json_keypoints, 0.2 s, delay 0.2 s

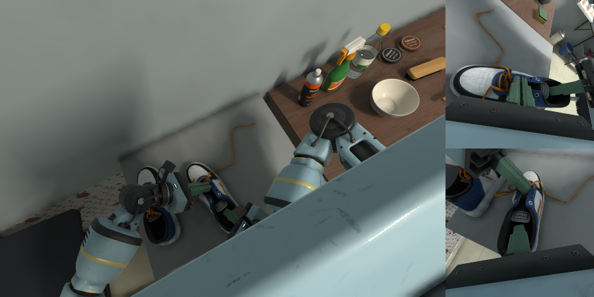R 362 -8 89, 65 25 -72, 35 -93 0, 0. L 468 1 96, -25 -72 -64, -94 2 34, 2. Base. Camera 307 -37 744, 33 -11 -94, -59 -80 -11
{"right": {"points": [284.5, -37.9, 175.5, 358.8, 1.1, 89.2, 365.9, -17.6, 89.2]}, "left": {"points": [497.6, 88.1, 173.2, 457.1, 1.6, 99.7, 478.2, 1.0, 92.1]}, "base": [0.0, 0.0, 0.000]}

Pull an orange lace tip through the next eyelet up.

{"right": {"points": [284.4, -37.6, 175.5, 358.8, 1.4, 89.3, 365.9, -17.3, 89.2]}, "left": {"points": [497.4, 90.7, 172.4, 457.7, 4.5, 98.3, 476.5, 4.0, 91.4]}}
